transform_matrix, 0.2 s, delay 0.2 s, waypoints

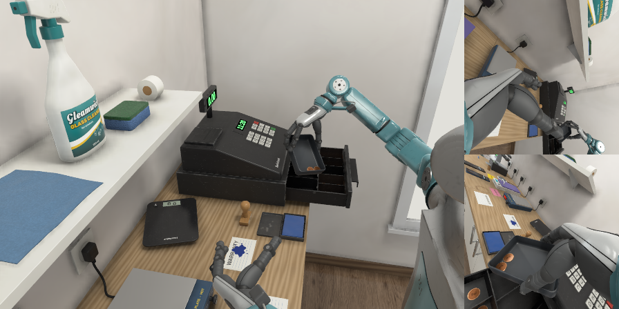R 407 -526 203, 7 19 -98, 82 55 17, 96, tips 15 -12 123, 22 99 126, 5 98 126. L 476 47 293, -8 -98 17, -89 15 43, 96, tips 15 12 123, 21 -106 124, 4 -106 125. Camera 374 503 747, 23 -84 -49, -97 -24 -4
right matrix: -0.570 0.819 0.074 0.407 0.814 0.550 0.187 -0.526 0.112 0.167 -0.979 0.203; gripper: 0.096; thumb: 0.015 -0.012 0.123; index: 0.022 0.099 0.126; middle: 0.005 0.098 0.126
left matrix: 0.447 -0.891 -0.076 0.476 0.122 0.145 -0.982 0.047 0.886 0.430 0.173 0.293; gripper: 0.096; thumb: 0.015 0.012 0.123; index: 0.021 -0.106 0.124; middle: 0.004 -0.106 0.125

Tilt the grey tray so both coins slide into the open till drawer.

right matrix: -0.559 0.772 0.303 0.387 0.806 0.591 -0.020 -0.614 -0.195 0.233 -0.953 0.213; gripper: 0.081; thumb: 0.013 0.004 0.125; index: 0.020 0.083 0.129; middle: 0.006 0.083 0.125
left matrix: 0.446 -0.892 -0.076 0.476 0.122 0.145 -0.982 0.046 0.886 0.429 0.173 0.292
